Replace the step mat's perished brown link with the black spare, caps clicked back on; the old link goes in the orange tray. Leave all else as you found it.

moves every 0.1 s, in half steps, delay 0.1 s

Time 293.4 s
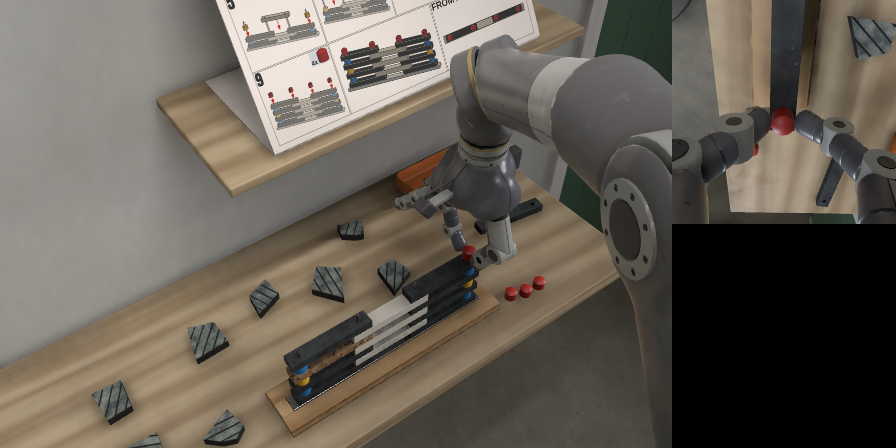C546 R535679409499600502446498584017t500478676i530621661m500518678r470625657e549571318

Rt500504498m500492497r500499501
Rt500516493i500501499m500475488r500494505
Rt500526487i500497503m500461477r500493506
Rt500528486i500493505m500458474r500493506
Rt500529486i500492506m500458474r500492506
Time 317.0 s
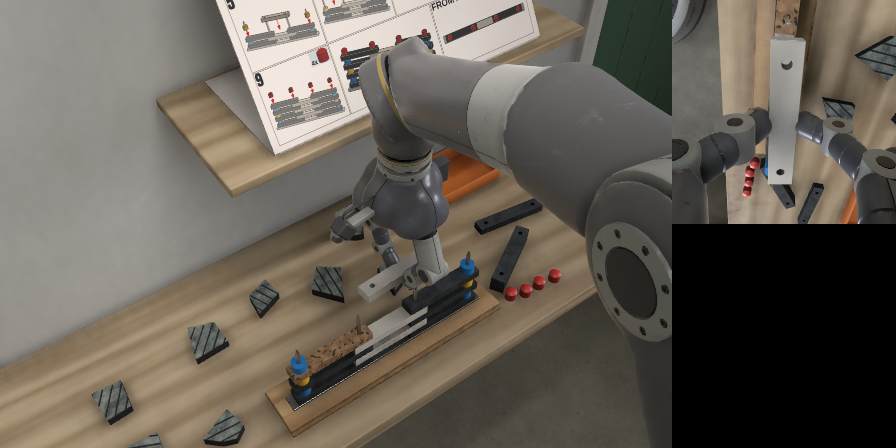C546 R512668395499600502440498580015t500479674i530599675m500517677r470597675e542564305

R578496559498484499500i500498501
R578500559500484500500i500497501
R580502561500484500500
R581502562500484500500
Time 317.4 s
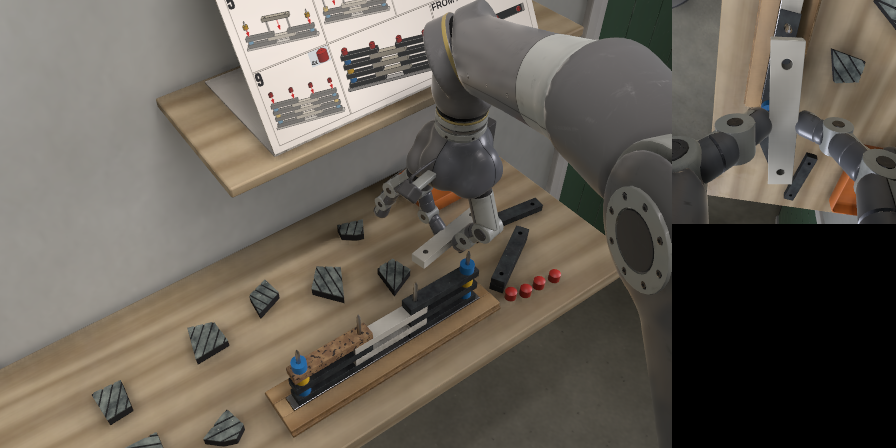C546 R530667408499600501430498572015t500479674i530595676m500517677r470595676e548568313

R580506561500484500500
R575520557502484501500
R570538554503484499500
R558560543501484498500
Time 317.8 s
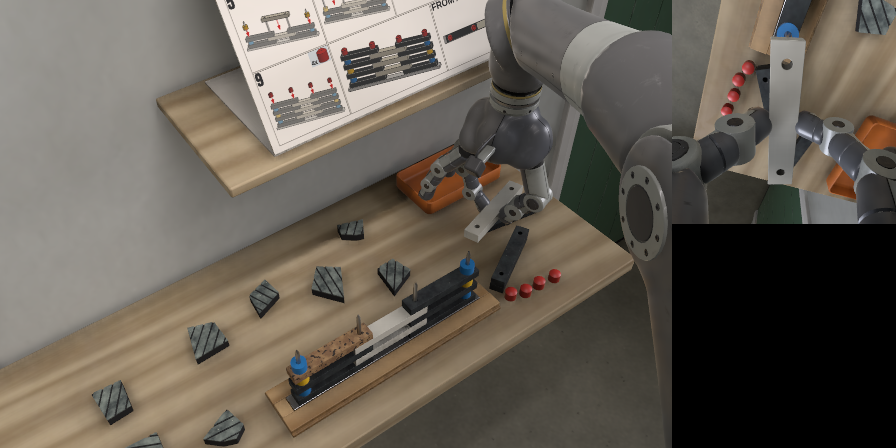C546 R547670421498600501422498562015t500479674i530594676m500517677r470595676e554576324

R543576533500484500500
R528590523502484501500
R517592514503486499500
R508580506503488499500
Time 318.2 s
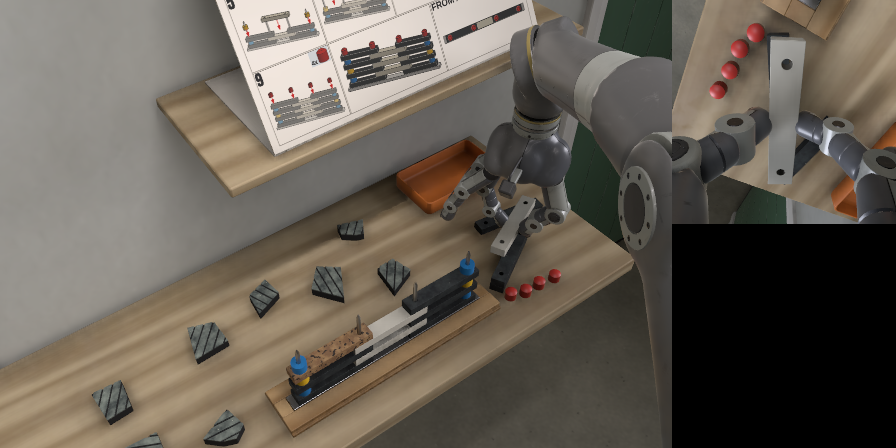C546 R556688428498600500414498552015t500479674i530594676m500517677r470595676e559586334

R502560501503492499500
R500536500
R498518499
R498506499
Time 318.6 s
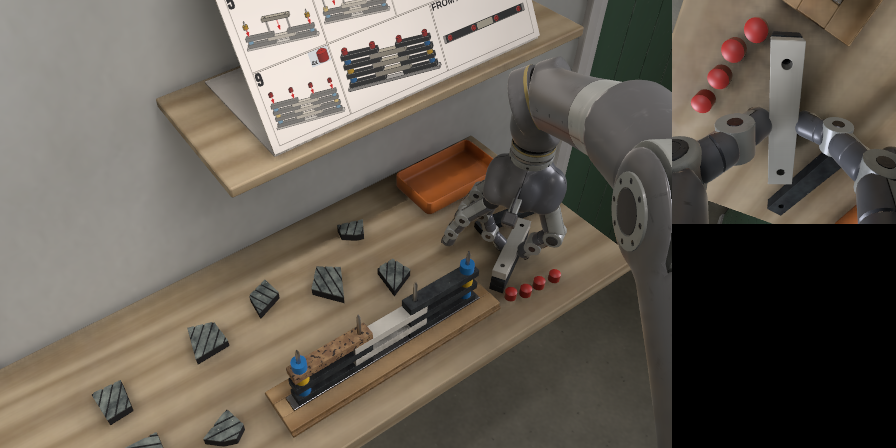C546 R557700429498600501412498547015t500479674i530594676m500517677r470595676e560591338

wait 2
R500500500t500521491m500466483
R500502500t500507498m500488496
Rt500499500m500501500
Rt500498500m500502500
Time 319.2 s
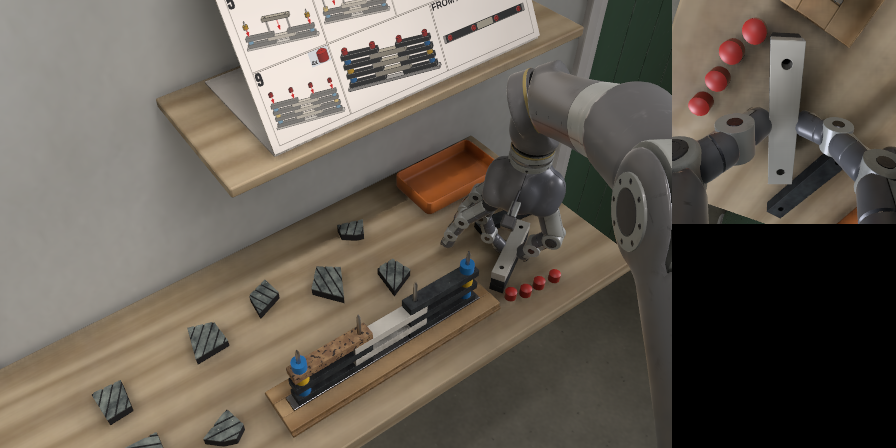C546 R556700429498600501412498548016t500479675i530594676m500518677r470595676e560591338

Rt500497500m500503500
R500496500t500496500m500503500
R500484500t500494500i500514493m500507500r500514493
R500468500i500520489r500520489
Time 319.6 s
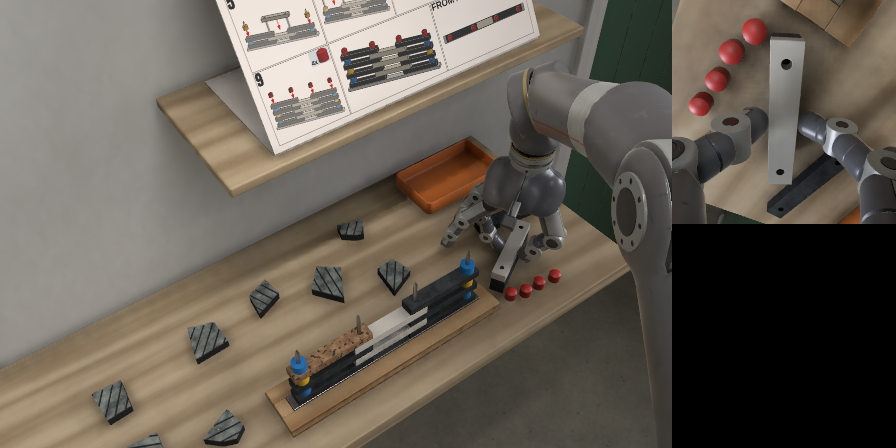C546 R556700429498600501412498548022t500475675i530594676m500521678r470595676e560591338

R497446498500502500500t500497500r500522486
R490430493500506500500i500516489r500515489
R478418483500510500500t500500501i500512491r500511491
R462420470498512499500i500510492
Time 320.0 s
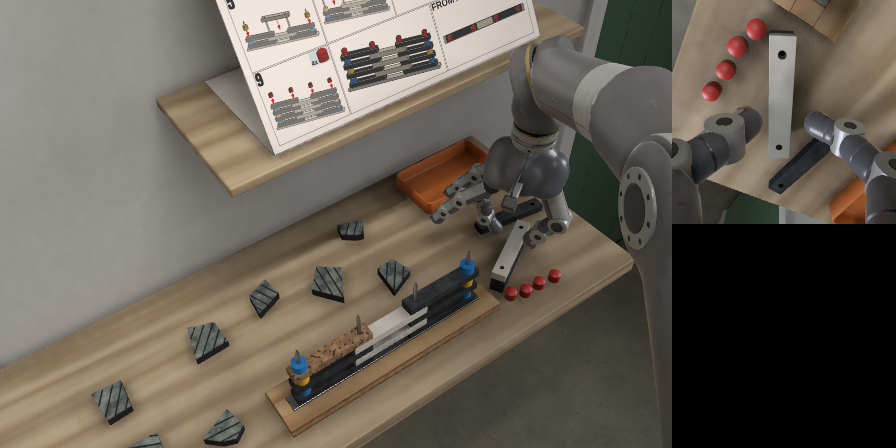C546 R555689428498600502413498550033t500471675i530614665m500527678r470617663e559586334

R445430461498512499500
R431446452497514501500r500502498
R424462444499514502500i500502499
R421476442500512500500
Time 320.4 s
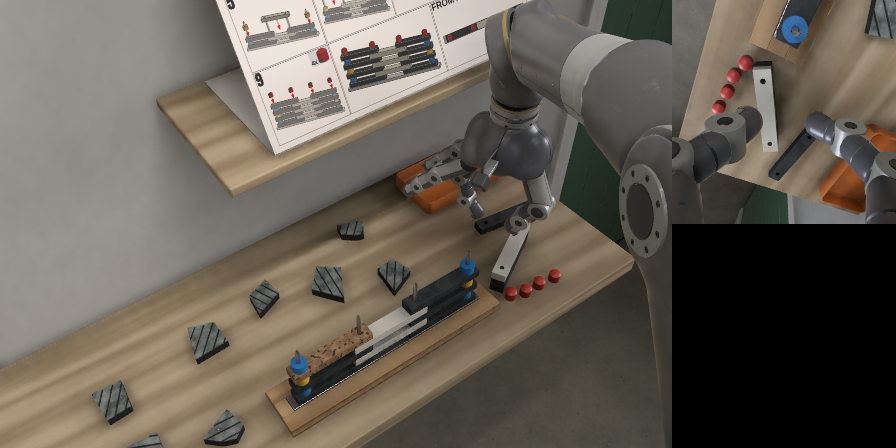C546 R544673420498600501419498558033t500471676i530623658m500527678r470624658e554576324

R419486441498512499500
R419492441498512499500
R419496441499512502500
R417498440499514502500e467482463
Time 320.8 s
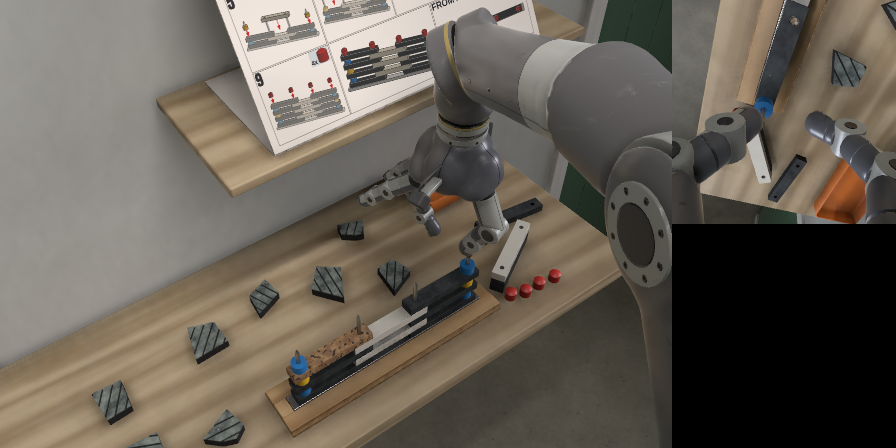C546 R526670407499600502425498566033t500471676i530625657m500527678r470624657e548569314

R417500440498514499500
R416500442498512499500
R419498441500512500500
R419500441499512502500
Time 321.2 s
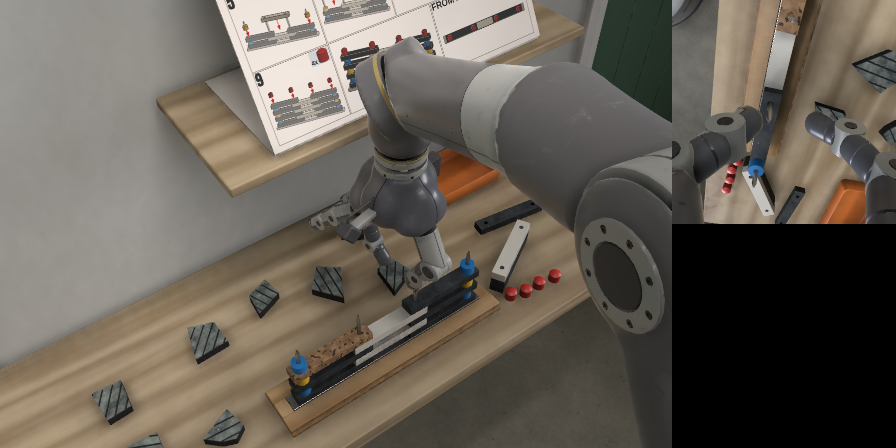C546 R507669393499600502432498573033t500471676i530625657m500527678r470624657e541565306

R417502440499512502500
R417506440500512500500
R417508440500512500500
R421512445499512502500
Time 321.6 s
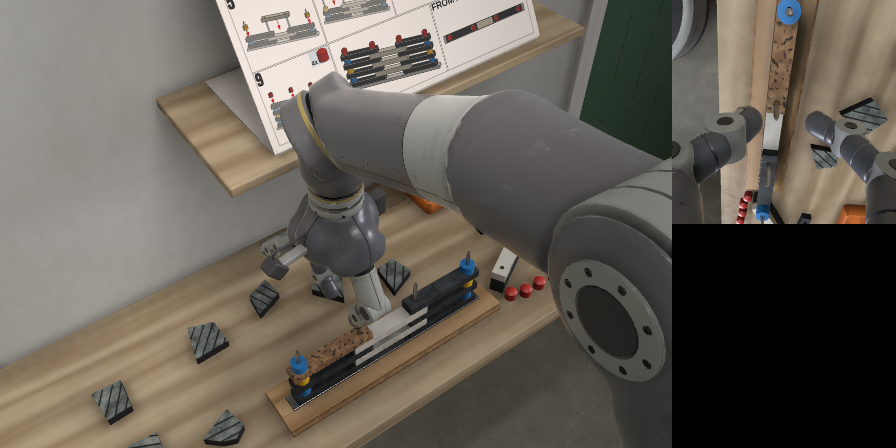C546 R489670380499600502440498580033t500471676i530625657m500527678r470624657e536563300

R445528461499508502500
R470544477500504500500
R488540489
R497528498
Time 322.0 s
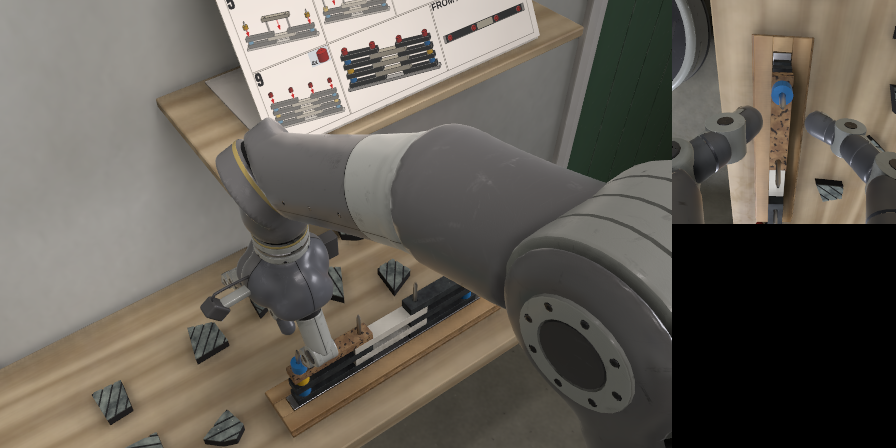C546 R476676370499600502445498584033t500471676i530625657m500527678r470624657e531564298

R500512500
R502504501
hold
hold
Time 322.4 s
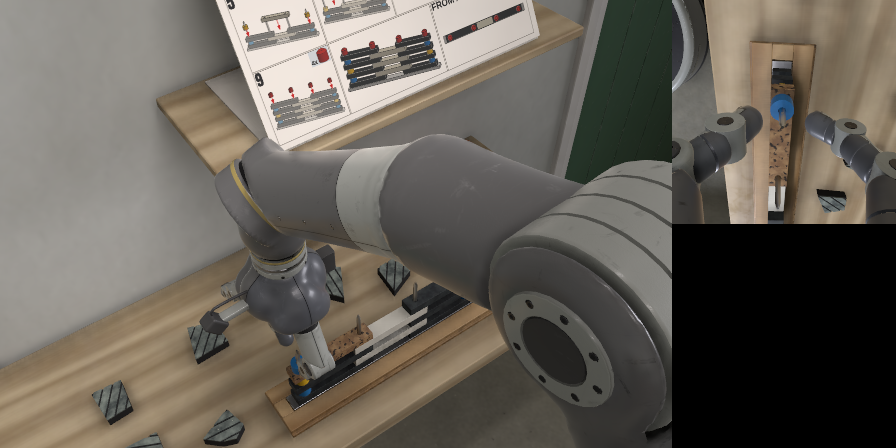C546 R476680370499600502445498584033t500471676i530625657m500527678r470624657e530565300

R501516498t500505500m500496500
R501530498
R500530500t500505500m500496500
R499518502t500505500m500496500
